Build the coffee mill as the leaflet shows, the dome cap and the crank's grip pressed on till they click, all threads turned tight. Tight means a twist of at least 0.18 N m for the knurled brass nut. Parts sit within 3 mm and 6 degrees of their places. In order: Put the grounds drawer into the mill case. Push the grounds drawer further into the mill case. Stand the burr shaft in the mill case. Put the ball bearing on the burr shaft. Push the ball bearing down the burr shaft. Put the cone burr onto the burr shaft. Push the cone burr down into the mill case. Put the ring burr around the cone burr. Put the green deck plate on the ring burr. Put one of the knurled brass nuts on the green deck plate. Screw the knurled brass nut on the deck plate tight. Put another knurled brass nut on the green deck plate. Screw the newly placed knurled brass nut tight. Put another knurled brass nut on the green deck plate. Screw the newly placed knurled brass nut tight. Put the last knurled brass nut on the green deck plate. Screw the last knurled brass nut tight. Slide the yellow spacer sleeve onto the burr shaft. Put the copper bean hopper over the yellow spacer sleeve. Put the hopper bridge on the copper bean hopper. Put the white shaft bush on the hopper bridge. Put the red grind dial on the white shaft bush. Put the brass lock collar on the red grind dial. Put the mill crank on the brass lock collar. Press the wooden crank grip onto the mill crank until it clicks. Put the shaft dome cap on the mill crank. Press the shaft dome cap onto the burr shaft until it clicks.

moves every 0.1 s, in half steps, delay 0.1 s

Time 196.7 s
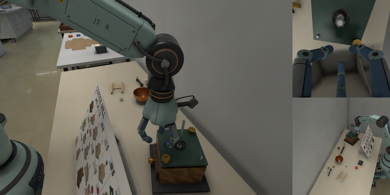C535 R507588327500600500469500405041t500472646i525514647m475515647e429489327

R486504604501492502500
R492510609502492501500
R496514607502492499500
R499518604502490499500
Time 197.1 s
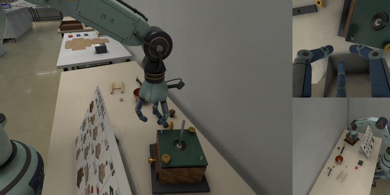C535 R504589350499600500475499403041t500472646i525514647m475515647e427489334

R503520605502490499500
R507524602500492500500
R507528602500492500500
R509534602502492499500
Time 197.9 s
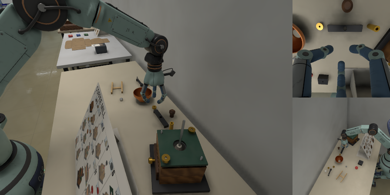C535 R507602394499600499488499401041t500472646i525514647m475515647e437503354

R509564583502494499500
R507566569502494499500
R503566555
R503552532501498498500
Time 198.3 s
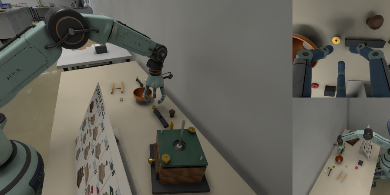C535 R509616411499600500493499400041t500472646i525514647m475515647e443517365

R502536514
R499520504500498500500
hold
hold
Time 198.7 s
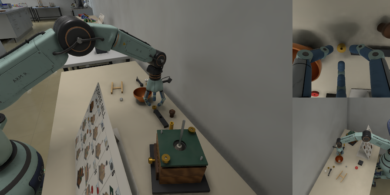C535 R509623414499600500494500400041t500472646i525514647m475515647e445524368

hold
R502518499
R502536499
R500538500
R500528500t500505500i495498500m505497500
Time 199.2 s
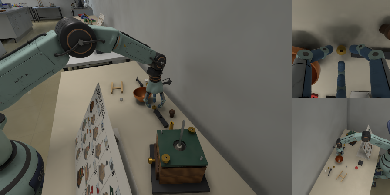C535 R509627414499600500494500400041t500472646i525514647m475515647e446526369

R500516500
R500508500t500505500i495497500m505497500
Rt500505500i495497500m505497500
Rt500505500i495497500m505497500
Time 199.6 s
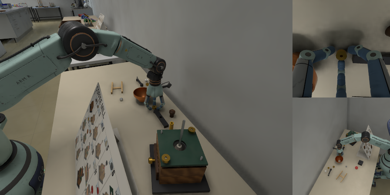C535 R509631414499600500494500400032t500476646i521512647m480512647e447528369

Rt500505500i495497500m505497500
Rt500505500i495497500m505497500
Rt500501500i499499499m502499499
Rt500504498i494496497m507496497
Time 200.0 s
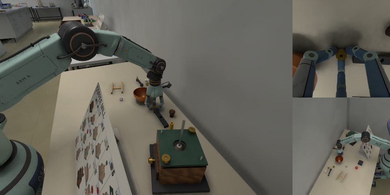C535 R509631414499600500494500400022t500481647i517510647m484510648e447528369

Rt500508496i489493494m512493494
Rt500511495i485492492m514491492
R500496500
R502478499502496499500
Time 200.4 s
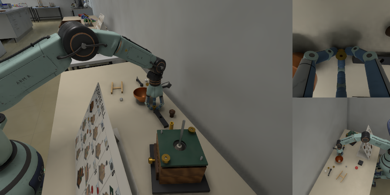C535 R509631414499600500494500400019t500482646i516509646m485509647e447528369

R505454496502488499500i487492493
R513428482500470500500
R522410469500450500500
R523408458500438500500
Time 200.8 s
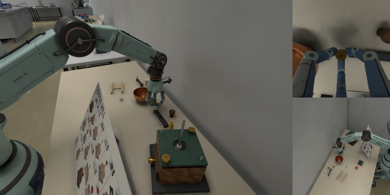C535 R511621412500600500505500400019t500482647i515509646m485508647e445523367

R523412450500430500500
R519422444498426501500
R519430443498426501500
R517436445500426500500
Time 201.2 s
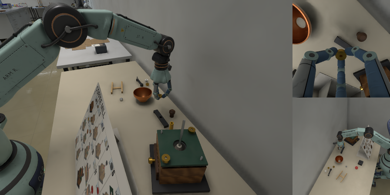C535 R516603402500600500553500415019t500482647i515509646m485508647e444515360

R516442446500428500500
R513446444498428501500
R512450447500428500500
R511452445500426500500
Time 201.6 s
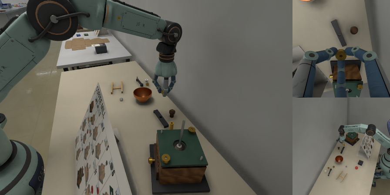C535 R519589390500600500590500456019t500482647i515509646m485508647e442509353

R511456445498428501500t500511495i488492494
R513458444498428501500
R512458442500426500500
R512462440500426500500
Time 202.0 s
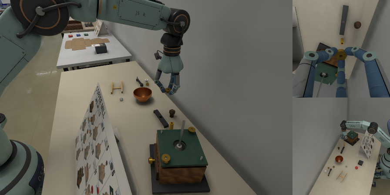C535 R522579378499600500600501509019t500482646i516509646m486508647e441505347

R511464443499428498500
R512466440499426498500
R509468439498428501500
R511470438498426501500
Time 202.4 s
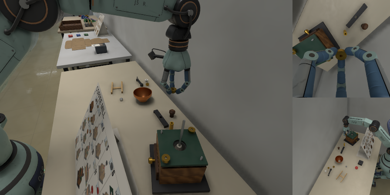C535 R524571365500600501580499560019t500482646i516509646m486509646e441501342

R513472438500428500500
R512476434500428500500
R514480432498428501500
R515484429498426499500
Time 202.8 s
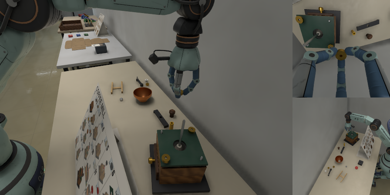C535 R527565351500600501537499593019t500482646i516509646m486509646e441501336

R516488427499426498500t500511494m511491493
R518496424500426500500
R519504422498424501500
R523520422498426501500
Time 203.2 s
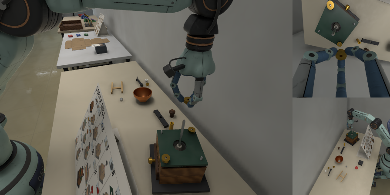C535 R530563335500600501483499599019t500482646i515509646m485508646e444502330

R527536428499428498500
R529560435499426498500
R529574448498428501500
R526584468498438501500
